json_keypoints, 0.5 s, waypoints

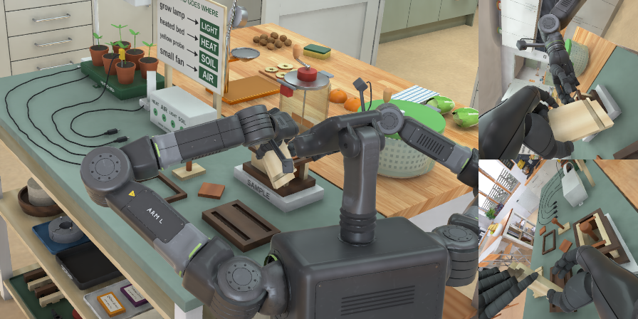R 470 -55 190, -32 91 -26, 90 21 -39, 26, tips 15 26 124, 24 67 125, 7 67 125, -10 41 66, -21 39 59. L 455 15 213, 63 -1 -78, -32 91 -27, 43, tips 15 -8 124, 15 -85 125, 7 -45 62, -10 -43 56, -22 -41 51. Base. Camera -887 557 947, 83 -29 -47, -30 -95 5
{"right": {"points": [508.6, -164.2, 221.7, 449.3, -59.8, 199.0, 490.8, -50.3, 181.2], "thumb": [15.1, 26.1, 124.4], "index": [23.6, 67.4, 125.5], "middle": [6.6, 67.1, 125.4], "ring": [-9.7, 40.7, 66.3], "little": [-21.5, 39.1, 59.4]}, "left": {"points": [378.8, 16.6, 306.4, 444.5, 43.7, 204.8, 464.5, -13.3, 221.8], "thumb": [15.0, -7.6, 124.4], "index": [15.1, -85.3, 125.2], "middle": [6.6, -45.5, 62.4], "ring": [-10.2, -43.4, 56.2], "little": [-21.6, -41.4, 51.1]}, "base": [0.0, 0.0, 0.000]}

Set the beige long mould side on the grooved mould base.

{"right": {"points": [500.6, -145.9, 218.3, 441.4, -41.8, 193.9, 483.2, -32.4, 176.4], "thumb": [15.2, 25.8, 124.6], "index": [22.9, 67.4, 125.4], "middle": [6.5, 67.2, 125.4], "ring": [-9.7, 40.8, 66.3], "little": [-21.3, 39.1, 59.4]}, "left": {"points": [378.8, 16.6, 306.6, 446.9, 36.7, 207.0, 462.0, -6.4, 219.9], "thumb": [14.8, -21.6, 123.5], "index": [16.0, -71.9, 124.4], "middle": [6.6, -44.7, 63.2], "ring": [-10.4, -42.8, 56.1], "little": [-20.9, -40.6, 51.5]}, "base": [0.1, -0.2, 0.000]}
